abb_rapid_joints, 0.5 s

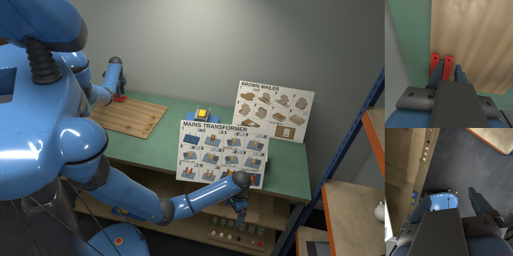R joints 3 27 81 0 -108 -3, 591 -242 891, 0 0 -100, 0 -100 0, 94. L joints 68 45 57 0 -102 -110, 304 772 930, 0 0 -100, -66 -75 0, 32. Torso joints 693. Base. Camera 139 -764 1936, 31 69 -65, 93 -38 4
T_ROB_R: MoveAbsJ [2.9,27.0,81.1,0.0,-108.2,-2.9], vmax, fine, tool0;
T_ROB_R: g_MoveTo 94.0;
T_ROB_L: MoveAbsJ [68.3,44.9,56.6,0.2,-101.6,-109.6], vmax, fine, tool0;
T_ROB_L: g_MoveTo 31.8;
Set_torso [693.2];
Set_base [0.0,0.0,0.0];

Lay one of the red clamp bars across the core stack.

T_ROB_R: MoveAbsJ [2.8,26.9,81.4,-0.1,-108.3,-2.9], vmax, fine, tool0;
T_ROB_L: MoveAbsJ [68.4,44.7,52.8,0.3,-97.6,-109.8], vmax, fine, tool0;
T_ROB_L: g_MoveTo 28.8;
Set_base [-0.8,0.6,0.0];
